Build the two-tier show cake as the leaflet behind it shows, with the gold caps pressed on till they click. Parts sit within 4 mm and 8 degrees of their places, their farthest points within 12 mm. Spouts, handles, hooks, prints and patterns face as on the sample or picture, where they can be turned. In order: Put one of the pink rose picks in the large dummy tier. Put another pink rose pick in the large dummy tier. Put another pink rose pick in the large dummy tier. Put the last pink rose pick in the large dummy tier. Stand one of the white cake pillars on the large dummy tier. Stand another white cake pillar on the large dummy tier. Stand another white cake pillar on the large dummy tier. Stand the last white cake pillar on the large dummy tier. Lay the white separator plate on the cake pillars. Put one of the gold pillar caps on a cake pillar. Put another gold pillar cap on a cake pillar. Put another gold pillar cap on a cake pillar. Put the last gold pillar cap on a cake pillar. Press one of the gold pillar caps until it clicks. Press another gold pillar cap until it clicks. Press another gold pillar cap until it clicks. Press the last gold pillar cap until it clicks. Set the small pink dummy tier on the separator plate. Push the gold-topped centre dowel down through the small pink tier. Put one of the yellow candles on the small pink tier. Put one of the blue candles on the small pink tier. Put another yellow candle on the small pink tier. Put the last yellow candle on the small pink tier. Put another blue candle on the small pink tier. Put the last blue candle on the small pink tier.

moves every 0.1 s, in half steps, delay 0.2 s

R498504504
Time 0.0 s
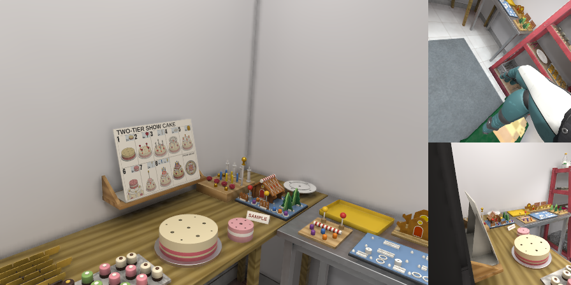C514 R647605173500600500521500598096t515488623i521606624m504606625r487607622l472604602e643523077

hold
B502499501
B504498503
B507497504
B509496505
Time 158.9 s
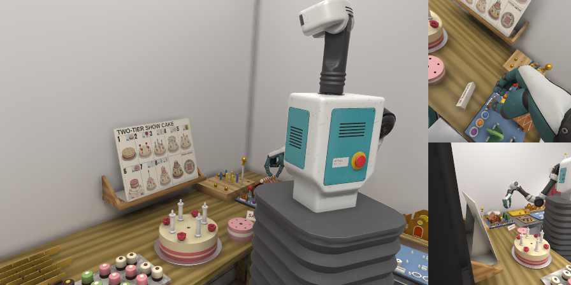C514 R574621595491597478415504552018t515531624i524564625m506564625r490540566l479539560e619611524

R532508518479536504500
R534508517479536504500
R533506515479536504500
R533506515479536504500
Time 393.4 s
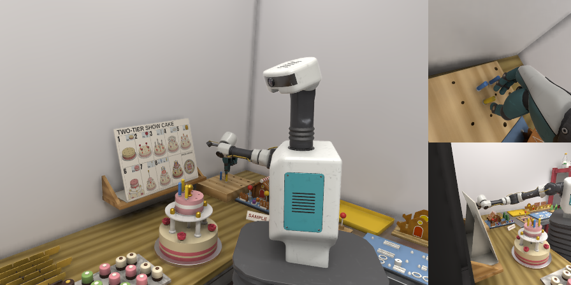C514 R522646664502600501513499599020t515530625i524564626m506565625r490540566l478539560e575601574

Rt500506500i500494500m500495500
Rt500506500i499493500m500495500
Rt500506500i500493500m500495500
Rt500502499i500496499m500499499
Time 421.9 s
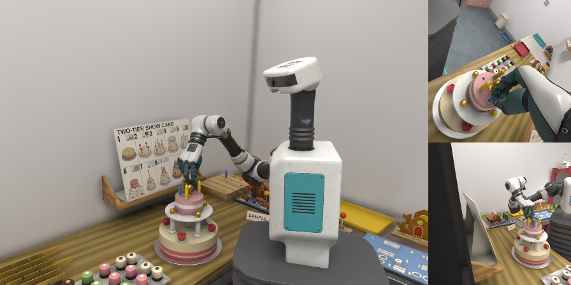C514 R485608531498600496465496407000t515540624i525554625m505556625r490542556l478541551e550612567

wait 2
R501506494t500507498i499497499m500497499
R501502494t500499500i500499500m500499500
Rt500498500i500502500m500502500
R500502496t500496500i500504500m500504500
Rt500495500i500507500m500506500r500499502l500499501
Rt500495500i500507500m501506500r500497503l501497503
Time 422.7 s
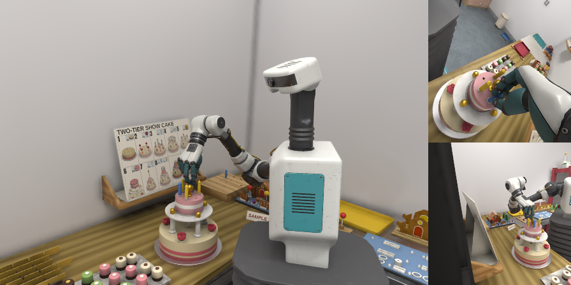C514 R485608531498600496465496407003t515538624i525554625m505556625r490542556l478541551e550612568

Ri499505500m501503500r500499506l501498505
R501488494t500490500i499509500m501508500r500499504
R501466494r500500504
R494448509500506500500t500493500l500501503
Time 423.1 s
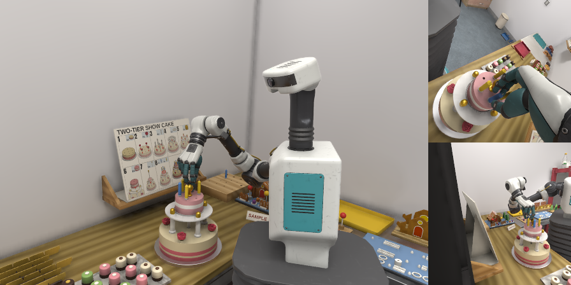C514 R485609531498600496465496407015t515532624i524563625m506563625r490540560l479539555e550612568

R484448531499520498500r500500502l500500504
R477462554499532494500r500500502l500499502
R477480570500538493500r500500502l500500501
R480496578502540492500l500500501
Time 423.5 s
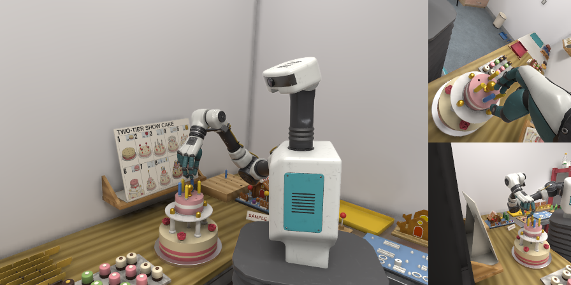C514 R483601533498600496460496408030t515524624i524569625m506569625r490540563l479540558e546609568

R485506582504542491500r500500502
R490514583504542488500
R496518585506542487500
R503520585506540487500
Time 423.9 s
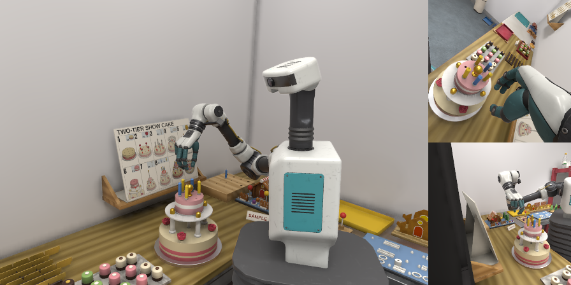C514 R479599548503600496438499421030t515524624i524569625m506570625r490540565l478539560e549604571

R509522584508538486500
R515522585507538484500
R520524582508538483500
R524526581508538483500
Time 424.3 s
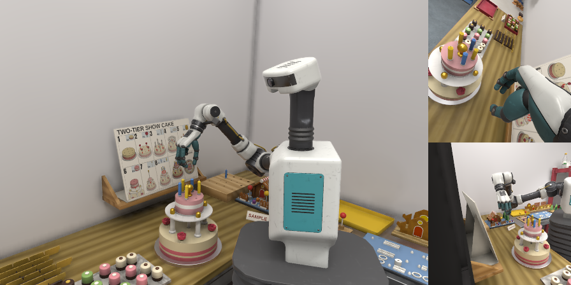C514 R480603567512599498418509443030t515524624i524569625m506570625r490540566l478539560e555601574

R529526578510538482500
R534524578510538482500
R537524576510538482500
R542524573510538482500
